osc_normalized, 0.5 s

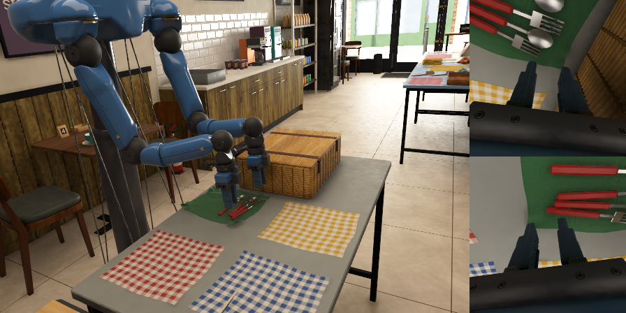R 513 -82 872, 6 0 -100, -11 99 0, 29. L 540 97 873, 7 1 -100, -12 99 0, 32. Base. Camera 1115 -1030 1451, -49 80 -34, 87 49 -7

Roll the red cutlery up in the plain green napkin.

[0.194, -0.036, -0.154, 0.004, 0.024, 0.029, 0.32, 0.205, 0.015, -0.151, -0.003, 0.026, 0.024, 0.32, 0.000, 0.000, 0.000]
